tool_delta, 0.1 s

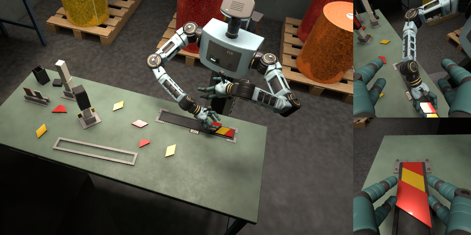R 289 1237 878, 81 53 -24, -29 0 -96, 45, tips 19 -30 131, 19 31 131, -19 33 131, -19 -33 131. L 200 906 856, -55 57 61, 74 0 67, 89, tips 19 53 131, 19 -53 131, -19 -53 131, -19 53 131. Base. Camera 1297, 4 80 59, 100 -5 0

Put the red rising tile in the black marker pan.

R487501510500500500501t500500500i500500501m500482496r500517496 L500500500t500500500i500500500m500500500r500499500 B500500500
